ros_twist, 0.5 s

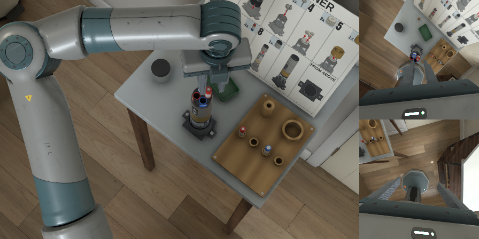R 398 -20 330, 0 0 -100, 0 -100 0, 128. L 470 459 266, 0 0 -100, 93 -37 0, 29. Camera 202 125 1253, 16 29 -94, 87 -50 -1

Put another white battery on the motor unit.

right_twist: {linear: {x: 0.000, y: 0.000, z: 0.000}, angular: {x: 0.00, y: 0.00, z: 0.00}}
right_gripper: {position: 0.128}
left_twist: {linear: {x: 0.040, y: -0.042, z: -0.034}, angular: {x: 0.00, y: 0.00, z: -0.66}}
left_gripper: {position: 0.030}
